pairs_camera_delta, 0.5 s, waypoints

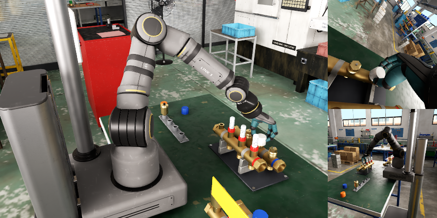R 331 98 912, 2 88 47, 100 -2 1, 26, tips 14 19 104, 21 59 106, 5 58 105. Base. Camera 620, -4 -89 -46

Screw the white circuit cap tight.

position x=+0 y=-3 z=+1 rotation rx=+1.1 ry=+56.3 rz=+28.6 grip=-15 thumb thumb_x=+2 thumb_y=+22 thumb_z=-7 index index_x=-3 index_y=-17 index_z=-5 middle middle_x=-1 middle_y=-11 middle_z=-4 | base forward=+0 left=+0 turn_left=+0.0
